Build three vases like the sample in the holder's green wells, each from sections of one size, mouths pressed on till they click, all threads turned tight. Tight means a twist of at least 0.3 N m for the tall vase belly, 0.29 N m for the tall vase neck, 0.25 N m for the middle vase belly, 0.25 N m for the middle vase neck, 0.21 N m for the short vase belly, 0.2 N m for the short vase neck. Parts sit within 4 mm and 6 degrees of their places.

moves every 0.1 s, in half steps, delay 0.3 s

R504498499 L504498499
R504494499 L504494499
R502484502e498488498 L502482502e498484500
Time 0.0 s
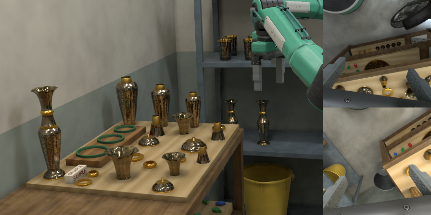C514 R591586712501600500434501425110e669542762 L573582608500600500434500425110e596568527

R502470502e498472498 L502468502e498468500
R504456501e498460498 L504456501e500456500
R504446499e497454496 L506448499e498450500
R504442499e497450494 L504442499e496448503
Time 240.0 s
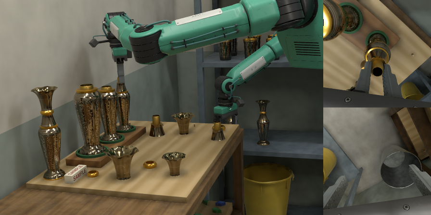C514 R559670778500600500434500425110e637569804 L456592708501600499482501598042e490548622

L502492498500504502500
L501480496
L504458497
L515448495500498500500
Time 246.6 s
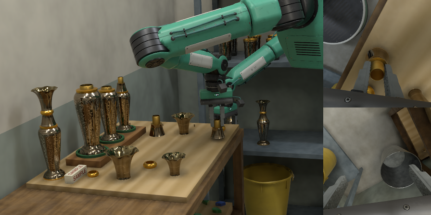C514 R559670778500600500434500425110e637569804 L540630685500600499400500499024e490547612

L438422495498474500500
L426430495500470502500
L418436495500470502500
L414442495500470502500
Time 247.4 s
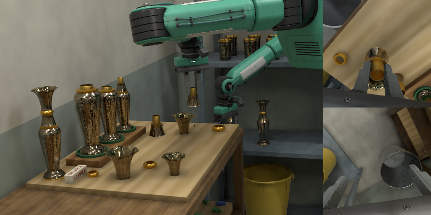C514 R559670778500600500434500425110e637569804 L515599684500600500406500466024e493530594

L408450494500472502500
L408452494500470502500
L408456494498470502500
L408456496498470502500
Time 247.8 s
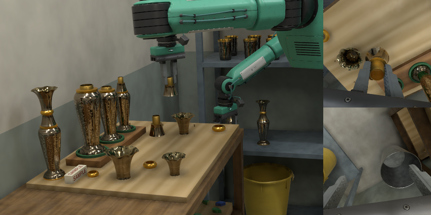C514 R559670778500600500434500425110e637569804 L495588682500600499415500447024e495527590

L406458497500470502500e493484519
L404460495500470502500e493482519
L402466496500472502500
L404476495500472502500
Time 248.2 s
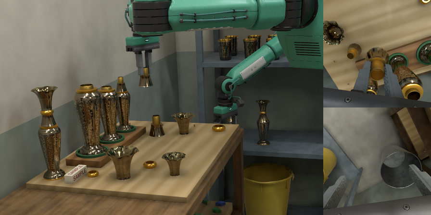C514 R559670778500600500434500425110e637569804 L475578681500600499429499429024e494524591

L412492496498476502500
L428508497498484502500
L455520498500492502500
L482524499
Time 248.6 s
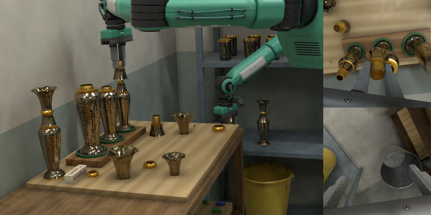C514 R559670778500600500434500425110e637569804 L453573680500600500446500416024e492523596

L498516498
hold
hold
hold
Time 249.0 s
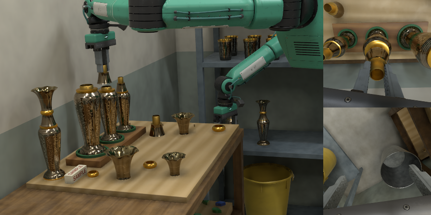C514 R559670778500600500434500425110e637569804 L445577679500600499451499413024e492524599

hold
L504496501
L505496503
hold
hold
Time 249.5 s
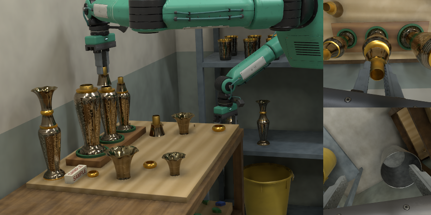C514 R559670778500600500434500425110e637569804 L445577679500600499450499413024e492524599

hold
L506498497
L509498496
L511496496
L509500496
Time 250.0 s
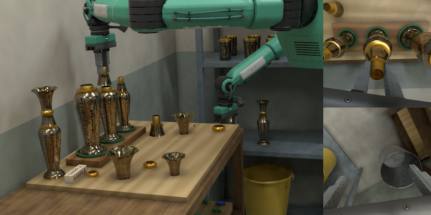C514 R559670778500600500434500425110e637569804 L445577679500600499450499413024e492524599

L506504499
L504508501
L504510501
L504510499
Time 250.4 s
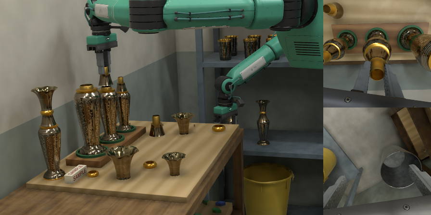C514 R559670778500600500434500425110e637569804 L446578678500600500451499413024e492525598

L504508499
L504508499
L504496499
hold
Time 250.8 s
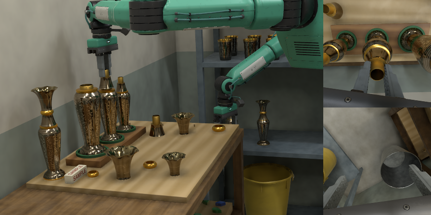C514 R559670778500600500434500425110e637569804 L446580679500600499450499413024e492526597

hold
hold
hold
hold
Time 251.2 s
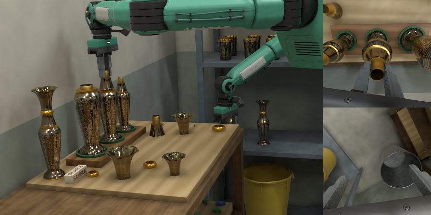C514 R559670778500600500434500425110e637569804 L446580678500600500450500413024e492526597

L502498502498542500500
L502500502498586500500
L502500500498604500500
L504502497498606500500e497498509
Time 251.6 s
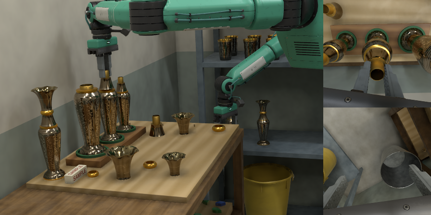C514 R559670778500600500434500425110e637569804 L446580679500600500448500415024e492526598

L504502497498606500500
L504502499498606500500
L504502499498606498500
L504502499498606498500e499498506
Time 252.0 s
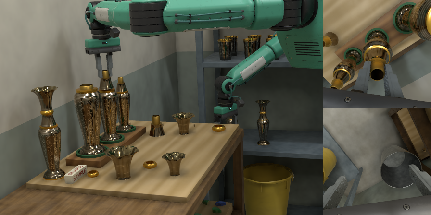C514 R559670778500600500434500425110e637569804 L446580679499600499403499475024e492526598

L504502499498606498500
L504502499498606498500
L504502499498606498500
L504502499500606498500e499498506
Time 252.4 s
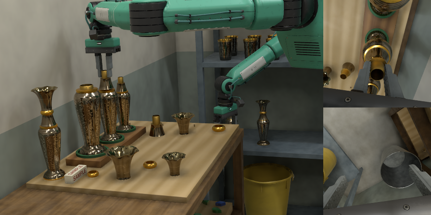C514 R559670778500600500434500425110e637569804 L446581679499600499409500542024e492526598

L504502499498606498500
L504502499498606498500
L504500499498606498500
L504500497498604498500e500498502
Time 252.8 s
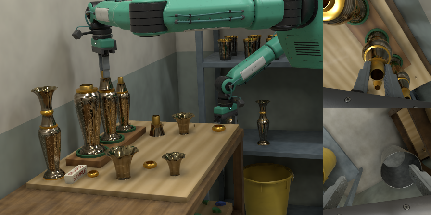C514 R559670778500600500434500425110e637570804 L446581679499600500475500597024e492526598

L506498499498606498500
L504496499498600498500
L504496499498562500500
L504496499500522500500
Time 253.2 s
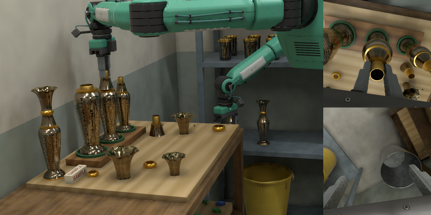C514 R559670778500600500434500425110e637569804 L446581679499600500550501586024e492526598

hold
hold
hold
hold
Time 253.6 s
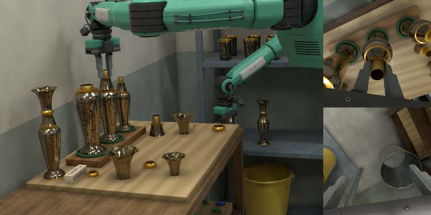C514 R559670778500600500434500425110e637569804 L446581679500600499579501562024e492527597

hold
hold
hold
L504496499500500500521
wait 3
L502498500500478500500
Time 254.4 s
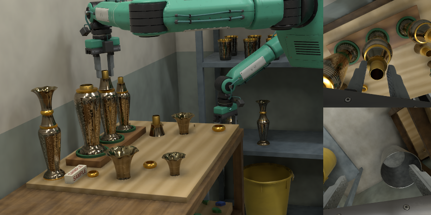C514 R559670778500600500434500425110e637569804 L446580679500600499579501562044e492527597

L504496499500436500500e499496506
L504496499500406502500
L504496501500396502500
L504498501500394500500e499498506
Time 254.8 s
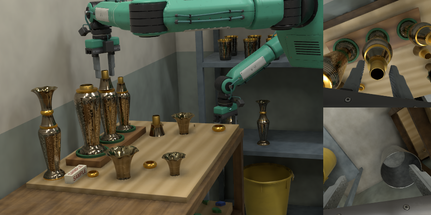C514 R559670778500600500434500425110e637569804 L446580678500600499564500577045e492526597

L502498500500396500500
L502498500500394502500
L504498499500394502500
L504498499500396500500e497498509
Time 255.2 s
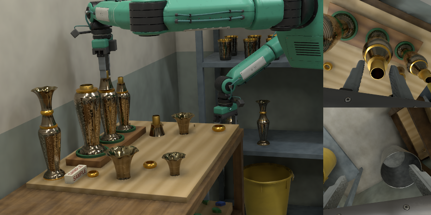C514 R559670778500600500434500425110e637569804 L446580679500600500501500600045e492526597

L504496499500396500500
L502496502500394502500
L502498502500394502500e497500509
L504498499500394500500
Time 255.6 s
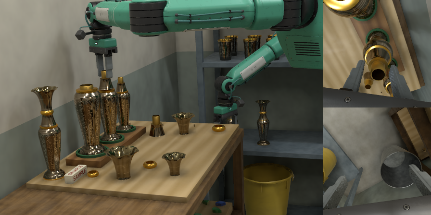C514 R559670778500600500434500425110e637569804 L446580678500600500431500572045e492526597

L504496499500396500500
L504498499500396500500e497500509
L504498501500394502500
L504496501500396502500
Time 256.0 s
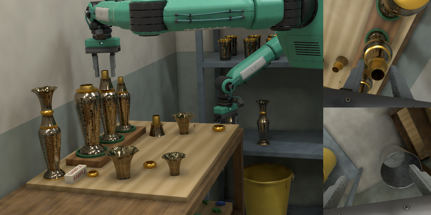C514 R559670778500600500434500425110e637569804 L446580678499600499400499492045e492526597

L504496499500396500500e499494506
L502498500500396500500
L502496500500396502500
L504498499500396502500
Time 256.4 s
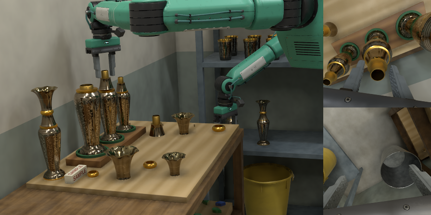C514 R559670778500600500434500425110e637569804 L446580678500600499435499424045e492526597

L504498499500394502500
L504498501502394502500e497494509
L504498501502396502500
L502494500500396502500
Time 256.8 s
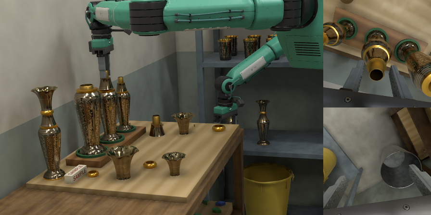C514 R559670778500600500434500425110e637569804 L446580678499600499507499400045e492526598

L502496500500394500500
L502498500500394500500
L504498499500394502500e499500504
L504498501500396502500
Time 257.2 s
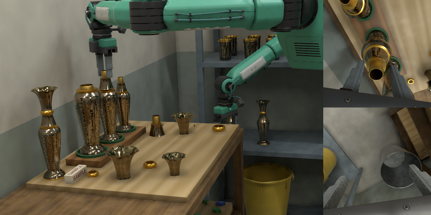C514 R559670778500600500434500425110e637570804 L446580679499600499575500434045e492526598

L504496501500396502500e497496509
L504498499500418502500
L502496500500460502500
hold
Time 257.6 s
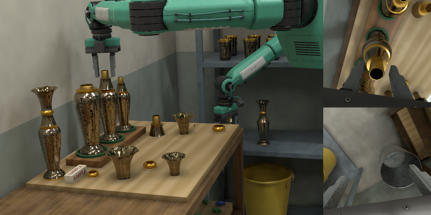C514 R559670778500600500434500425110e637569804 L446581679500600499600500496045e492526598

hold
hold
L504498501500500500460
L504498501500500500460
L504496499500500500468
